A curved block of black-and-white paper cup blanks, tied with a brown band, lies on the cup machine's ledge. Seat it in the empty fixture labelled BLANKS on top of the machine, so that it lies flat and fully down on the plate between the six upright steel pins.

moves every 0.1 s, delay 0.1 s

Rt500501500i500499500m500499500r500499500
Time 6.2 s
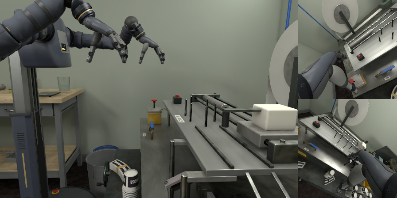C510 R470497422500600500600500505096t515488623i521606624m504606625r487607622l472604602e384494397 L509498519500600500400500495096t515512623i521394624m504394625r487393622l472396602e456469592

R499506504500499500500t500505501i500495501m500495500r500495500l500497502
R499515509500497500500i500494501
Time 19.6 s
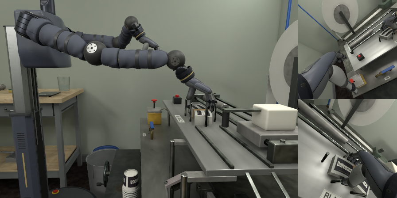C510 R555547443500600500600500506052t516512625i521579625m504580625r488580621l473578609e453492450 L509498519500600500400500495096t515512623i521394624m504394625r487393622l472396602e456469592

R499504501
Rt498530493i499484497l501497500
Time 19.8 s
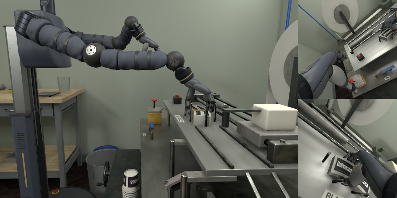C510 R555547443500600500600500505052t516512625i521579625m504580625r488580621l473578609e453493450 L509498519500600500400500495096t515512623i521394624m504394625r487393622l472396602e456469592

hold
hold
Rt498523496i500488498m501493498r500498500l501498500
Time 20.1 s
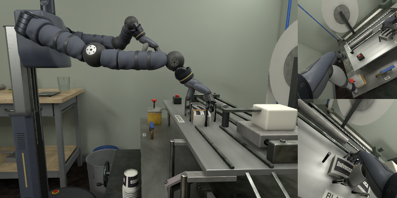C510 R555547443500600500600500505052t516512624i520579625m504580625r488580621l473578609e453493450 L508498519500600500400500495096t515512623i521394624m504394625r487393622l472396602e456469592

Rt499508500i500496500m500498500r500499500l500499500
R499501500t500499500i500501500m500501500r500501500l500501500
R499499500t500498500i500503500m500502500r500502500l500502500
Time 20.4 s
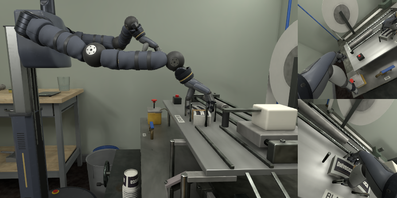C510 R555547443500600500600500505054t516511624i521579625m504580625r488580621l473578609e453493450 L508498519500600500400500495096t515512623i521394624m504394625r487393622l472396602e456469592

R499493500t500498500i500504500m500504500r500504500l500503500
R500484500t500497500i500504500m500504500r500505500l500505500
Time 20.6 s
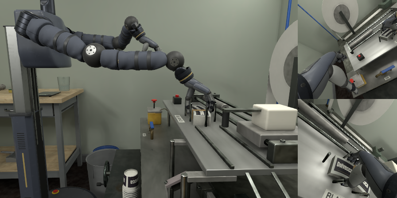C510 R555547443500600500600500505057t516509624i521581625m504582625r488581621l473579609e452494449 L509498519500600500400500495096t515512623i521394624m504394625r487393622l472396602e456469592

R499470500t500490500i500511500m500511500r500512500l500511500
R496459500t500484500i500518500m500518500r500515500l499520495
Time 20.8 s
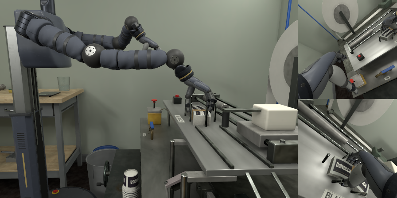C510 R555543443500600500600500505062t516507624i521584625m504585626r488585621l473583609e452493448 L509498519500600500400500495096t515512623i521394624m504394625r487393622l472396602e456469592

R488454499m500515500r500513500
R480455499r500508500
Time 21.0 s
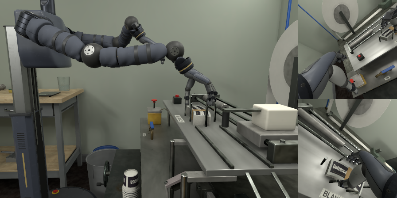C510 R554533443500600500600500505086t516496625i521597626m504597626r488596622l472596607e450494445 L509498519500600500400500495096t515512623i521394624m504394625r487393622l472396602e456469592

R471462498r500504500
R466471498t499500500e480514475
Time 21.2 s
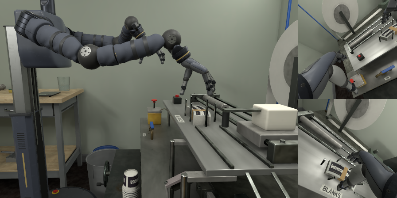C510 R549523443500600500600500505094t516492624i521601625m504601626r488600622l473598606e447497440 L509498519500600500400500495096t515512623i521394624m504394625r487393622l472396602e456469592

R470482498
R479490499
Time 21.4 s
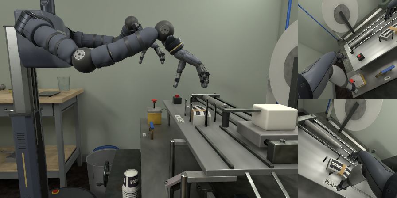C510 R542518442501600499600499505094t515492624i521601625m504601626r488601622l472598605e443500435 L509498519500600500400500495096t515512623i521394624m504394625r487393622l472396602e456469592

R490497500
R497500501
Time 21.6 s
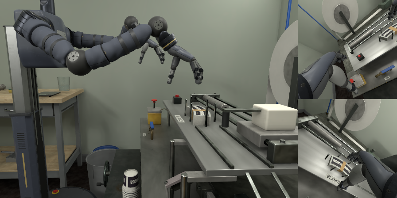C510 R538516442500600500600500505094t515492624i521601625m504601626r488601622l472598605e441501434 L508498519500600500400500495096t515512623i521394624m504394625r487393622l472396602e456469592

hold
hold
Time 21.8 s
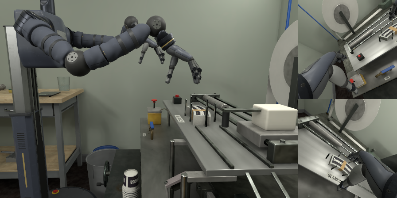C510 R538517442500600500600500505094t515492624i521601625m504601626r488602622l472598605e441501434 L509498519500600500400500495096t515512623i521394624m504394625r487393622l472396602e456469592

hold
hold
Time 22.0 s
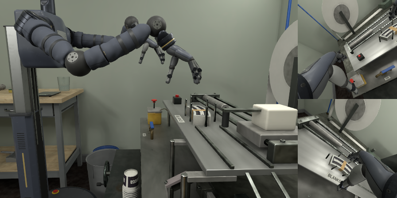C510 R538517442500600500600500505094t515492624i521601625m504601626r488602622l472599605e442501434 L509498519500600500400500495096t515512623i521394624m504394625r487393622l472396602e456469592

hold
hold
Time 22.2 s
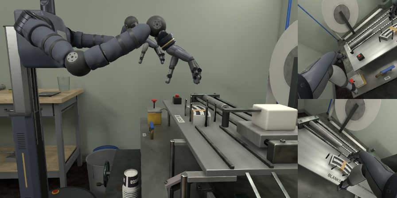C510 R537517442500600500600500505094t515492624i521601625m504601626r488602622l472599605e442501434 L509498519500600500400500495096t515512623i521394624m504394625r487393622l472396602e456469592

hold
hold
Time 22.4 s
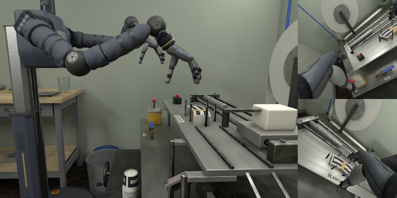C510 R538517442500600500600500505094t515492624i521601625m504601626r488602622l472599605e442501434 L509498519500600500400500495096t515512623i521394624m504394625r487393622l472396602e456469592

hold
hold
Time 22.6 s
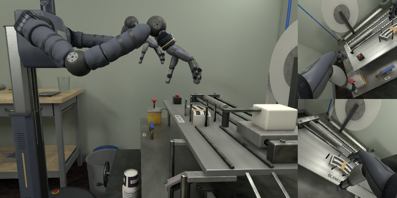C510 R538517442500600500600500505094t515492624i521601625m504601626r488602622l472599605e442501434 L509498519500600500400500495096t515512623i521394624m504394625r487393622l472396602e456469592

hold
hold
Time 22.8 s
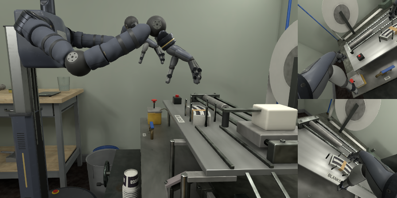C510 R538517442500600500600500505094t515492624i521601625m504601626r488602622l472599605e442501434 L509498519500600500400500495096t515512623i521394624m504394625r487393622l472396602e456469592

done
